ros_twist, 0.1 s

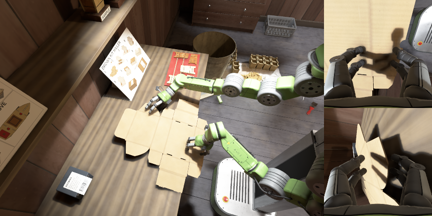R 770 -127 50, 56 70 -44, -15 -43 -89, 60, tips 18 -38 147, 18 38 147, -18 37 147, -18 -38 147. L 463 31 10, 28 0 -96, -96 0 -28, 65, tips 18 41 147, 18 -41 147, -18 -41 147, -18 40 146. Base. Camera 510 454 996, 17 -54 -83, -96 -27 -3

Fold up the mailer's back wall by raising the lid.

right_twist: {linear: {x: 0.001, y: 0.060, z: -0.002}, angular: {x: -0.01, y: -0.02, z: 0.09}}
right_gripper: {position: 0.061}
right_thumb: {thumb_x: 0.000, thumb_y: 0.000, thumb_z: 0.000}
right_index: {index_x: 0.000, index_y: 0.000, index_z: 0.000}
right_middle: {middle_x: 0.000, middle_y: 0.000, middle_z: 0.000}
right_ring: {ring_x: 0.000, ring_y: 0.000, ring_z: 0.000}
left_twist: {linear: {x: 0.000, y: 0.000, z: 0.000}, angular: {x: 0.00, y: 0.00, z: 0.00}}
left_gripper: {position: 0.066}
left_thumb: {thumb_x: 0.000, thumb_y: 0.000, thumb_z: 0.000}
left_index: {index_x: 0.000, index_y: 0.000, index_z: 0.000}
left_middle: {middle_x: 0.000, middle_y: 0.000, middle_z: 0.000}
left_ring: {ring_x: 0.000, ring_y: 0.000, ring_z: 0.000}
cmd_vel: {linear: {x: 0.000, y: 0.000}, angular: {z: 0.00}}
